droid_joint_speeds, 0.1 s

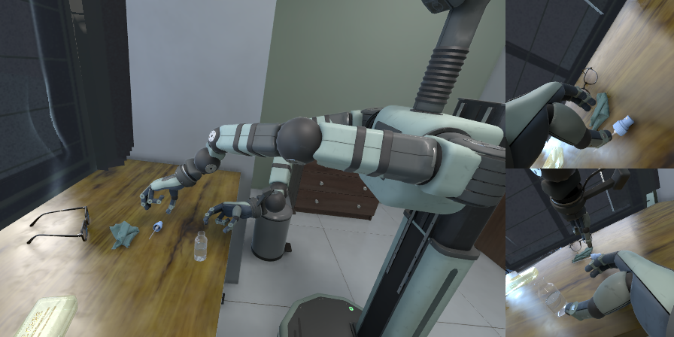R joints 77 11 42 92 -49 53 -18, 536 84 55, 39 88 -26, 91 -41 0, 55, tips 13 5 105, 20 73 105, 5 73 105, -9 34 56. L joints 93 -3 60 44 51 22 -35, 707 75 74, 17 16 -97, -97 -12 -19, 44, tips 13 -11 105, 20 -68 105, 5 -68 105, -9 -34 55. Torso joints 666. Camera 434 624 464, 4 -92 -38, -99 -9 12

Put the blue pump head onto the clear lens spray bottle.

[0.00, 0.00, 0.00, 0.00, 0.00, 0.00, 0.00, 0.31, 0.000, 0.000, 0.000, 0.000, 0.000, 0.000, 0.000, 0.000, 0.000, 0.000, 0.000, 0.000, 0.00, -0.01, 0.00, -0.01, 0.00, 0.00, 0.00, 0.45, 0.000, 0.000, 0.000, 0.000, 0.000, 0.000, 0.000, 0.000, 0.000, 0.000, 0.000, 0.000, 0.000]
